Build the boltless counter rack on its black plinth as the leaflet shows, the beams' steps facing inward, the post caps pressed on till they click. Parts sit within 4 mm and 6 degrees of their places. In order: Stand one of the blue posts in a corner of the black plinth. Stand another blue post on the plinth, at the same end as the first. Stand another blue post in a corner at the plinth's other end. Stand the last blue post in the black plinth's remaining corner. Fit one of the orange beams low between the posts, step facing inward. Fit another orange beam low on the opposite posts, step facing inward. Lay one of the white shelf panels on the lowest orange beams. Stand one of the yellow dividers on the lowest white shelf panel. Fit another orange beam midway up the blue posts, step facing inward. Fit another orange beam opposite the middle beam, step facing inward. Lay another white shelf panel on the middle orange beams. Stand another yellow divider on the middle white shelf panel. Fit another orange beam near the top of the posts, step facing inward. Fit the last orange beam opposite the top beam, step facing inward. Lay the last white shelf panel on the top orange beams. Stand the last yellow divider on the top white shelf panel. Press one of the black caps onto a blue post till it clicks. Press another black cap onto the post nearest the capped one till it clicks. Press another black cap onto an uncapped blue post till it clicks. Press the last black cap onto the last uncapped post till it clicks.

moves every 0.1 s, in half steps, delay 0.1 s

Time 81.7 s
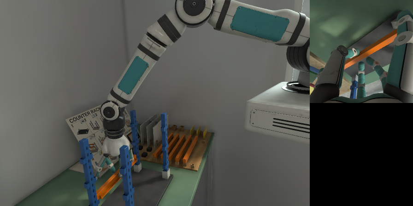C515 R457610410497600503592504461028t500478647i608465633m513517646r487518647l391465632e528473397

R498438519500510500500
R493418540500522500500
R484422568499538502500i501500499
R476440592497552500500
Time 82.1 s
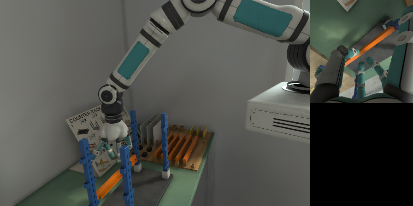C515 R456596417497600504586505450028t500478647i612463630m513517646r487518647l387463629e532466398

R471456608497562500500
R473468612497564500500
R482474614498570503500
R493480615498576503500
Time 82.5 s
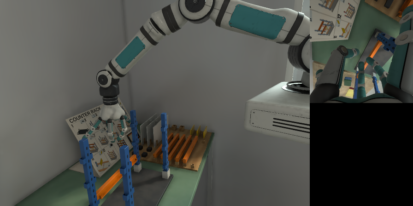C515 R449587441498600502553503415028t500478647i613463629m513517646r487518647l387463629e533469409

R515488606499580502500
R536500595499584502500
R559508582499586502500
R579518567497586500500
